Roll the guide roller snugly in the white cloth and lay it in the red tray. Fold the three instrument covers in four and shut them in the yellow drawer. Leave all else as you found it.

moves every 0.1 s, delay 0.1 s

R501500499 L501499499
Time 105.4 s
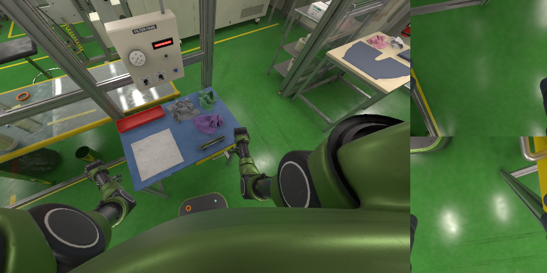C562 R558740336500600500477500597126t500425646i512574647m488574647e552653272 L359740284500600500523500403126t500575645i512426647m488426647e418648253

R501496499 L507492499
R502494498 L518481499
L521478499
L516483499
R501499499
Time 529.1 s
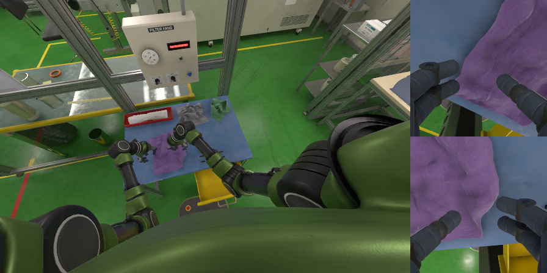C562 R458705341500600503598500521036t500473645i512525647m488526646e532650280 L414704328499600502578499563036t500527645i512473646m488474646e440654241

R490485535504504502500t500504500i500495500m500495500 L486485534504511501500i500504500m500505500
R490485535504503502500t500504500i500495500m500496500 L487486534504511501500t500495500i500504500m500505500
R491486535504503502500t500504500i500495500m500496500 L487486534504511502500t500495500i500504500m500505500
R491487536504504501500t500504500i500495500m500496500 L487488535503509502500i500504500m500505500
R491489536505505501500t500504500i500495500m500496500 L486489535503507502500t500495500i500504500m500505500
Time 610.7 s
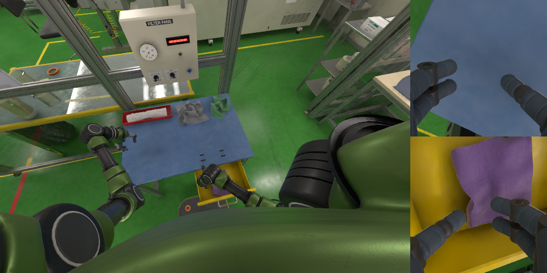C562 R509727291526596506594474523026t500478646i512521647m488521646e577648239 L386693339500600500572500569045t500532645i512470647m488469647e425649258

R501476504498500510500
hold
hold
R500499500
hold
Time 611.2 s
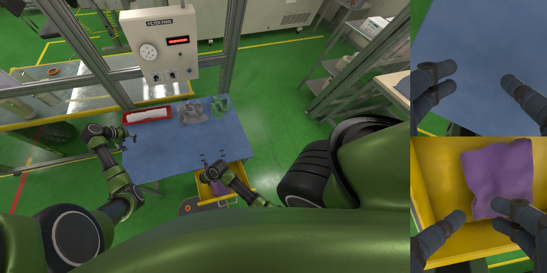C562 R509721292517598504596482523026t500478646i512521647m488521646e577647234 L386693339500600500572500569045t500532645i512470647m488469647e425649258

hold
hold
R502487509499502502500t500505500i500495500m500496500 L505499503t500495500i500505500m500505500
R503474519499503504500 L509499507
R503462528499505506500t500505500i500495500m500496500 L512499511i500505500m500505500
R503460531499505506500t500505500i500495500m500496500 L513500513499500500500t500495500i500505500m500505500
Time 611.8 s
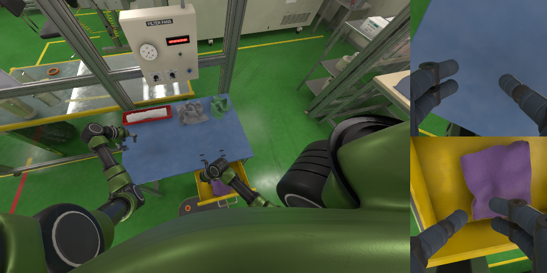C562 R509716295515599503597485521019t500482646i512517647m488518646e573648233 L388693341500600500572500569038t500528645i512473647m488473647e425649259

R503462533499505506500t500505500i500495500m500496500 L514500514t500496500i500505500m500505500
R503466536499505506500t500505500i500495500m500496500 L516500515t500496500i500505500m500505500
R503473540500506504500t500505500i500495500m500496500 L518499516t500496500i500505500m500505500
R502479543500507503500t500505500i500495500m500496500 L521499518t500496500i500505500m500505500
R501486546500507502500t500505500i500495500m500496500 L523499519t500496500i500505500m500505500
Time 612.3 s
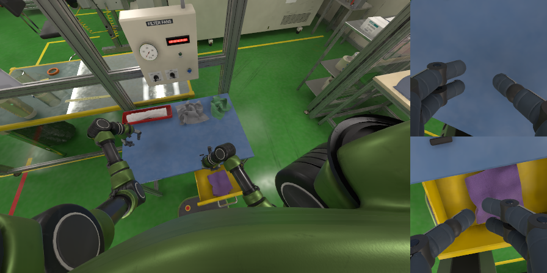C562 R510701312506600501599494512005t500490646i512510647m488513646e563651237 L395693348500600499572500569024t500522645i512481647m488481647e426648263

R500490548500508502500t500505500i500494500m500496500 L525499520500499501500t500496500i500505500m500505500
R500492550500508502500m500495500 L525499521t500496500i500505500m500505500
R500492550500508501500m500495500 L526499521t500496500i500505500m500505500
R500492550500508501500m500495500 L525499521501499500500t500496500i500506500m500505500
R500492550500508501500t500504498i500496498m500498499 L526499521t500496500i500506500m500505500
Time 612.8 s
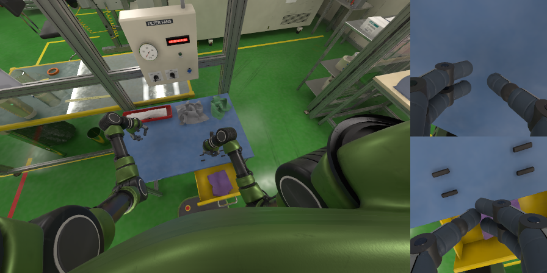C562 R510698331504600500600496502000t500494646i512505647m488507647e554654253 L404693356499600499572501570013t500517645i512487647m488487647e429647267

R500492550500508502500t500510495i500492496m500495497 L525499522t500496500i500506500m500505500
R500492550501507502500t500515492i500488494m500491495 L525499522500499500500t500496500i500506500m500505500
R500493551501507502500 L526499522t500496501i500505500m500505500
R499493550501507502500t500506497i500494497m500497498 L527499522t500496501m500504500
R499494550500508502500t500500501i500498499m500501500 L528499522501499500500t500495500m500503500
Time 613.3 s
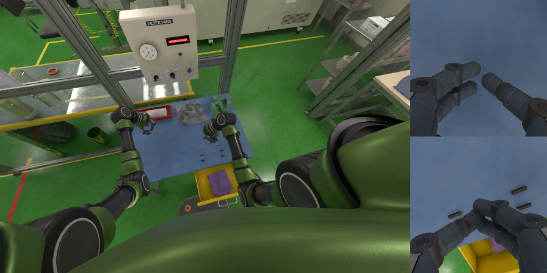C562 R509695352501600499600499491000t500498644i512503646m488504645e548653270 L415693365499600499571501571000t500511646i512495647m488494647e431644272

R497495550500508501500t500499500i500499500m500501501 L529499523t500498499i500502499
R496496550500508501500 L531499524501498499500t500493497i500505498m500506498
R494497550501507500500t500501499 L533499526t500487494i500510495m500511495
R493498550501507500500i500498499 L534499527500498500500t500481490i500515492m500515492
R492498550501507500500 L535499527500498500500t500488494i500510495m500510495
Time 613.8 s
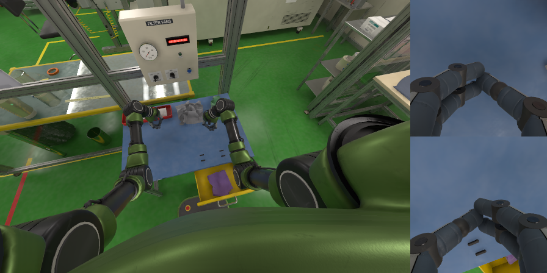C562 R507693375500600499598500480000t500496644i512504647m488506646e544649289 L429693377500600499569501572000t500504644i512498646m488498646e434641279

R492499550501507500500 L536499527t500496498i500504498m500504498
R492499550501507500500 L536499527t500501501i500499500m500499500
R492499549501507500500 L536499527501498500500t500501500
R492498549501507500500 L535498527
R492498549501507500500 L536499527501498500500
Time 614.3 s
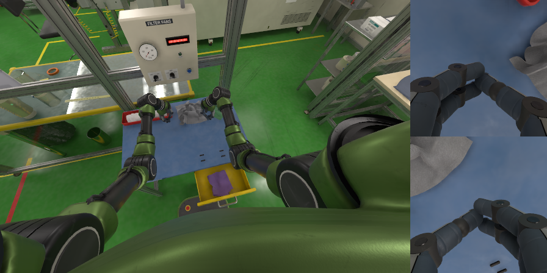C562 R504693396500600499595500470000t500496644i512504646m488506646e540640307 L443693388500600499567501574000t500505644i512497646m488497646e439635289

R493498547501507500500 L533498525
R495498533 L524499517500499500500i500501500
R498498517501503500500
L504499501
Lt500499500m500502500
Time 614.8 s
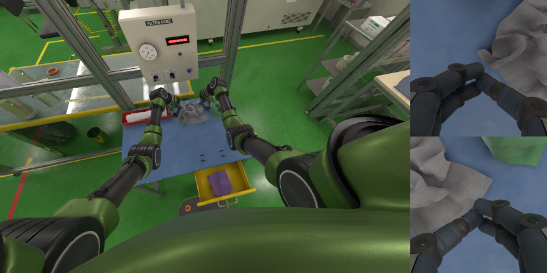C562 R502693409500600499593500463000t500496644i512504646m488506646e538631318 L452693395499600499566501575000t500506644i512497646m488497646e443629295

L500498498
hold
Li500502499
R499500499 Lm500501499
L499499499
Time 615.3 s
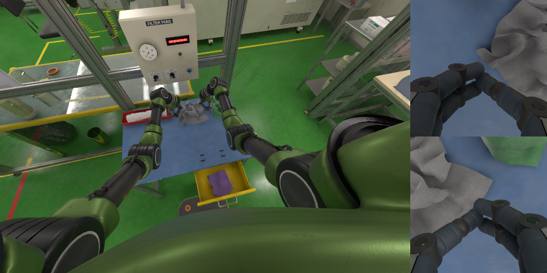C562 R502693409500600500593500463000t500496644i512504646m488506646e538631318 L452693395500600499566501575000t500506644i512497646m488497646e443629296

R498499499
hold
hold
R500499498
L500499499
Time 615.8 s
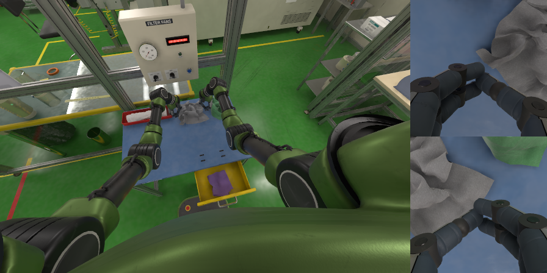C562 R501693409500600500593500463000t500496644i512504646m488506646e537631318 L452693395500600499566501575000t500506644i512497646m488497646e443629296

hold
R500501499 L500501499
R500508499e499506504 L500507499e499506503
R500517499e499515504 L500517499e499516502
R500526499e500523503 L500526499e499524502
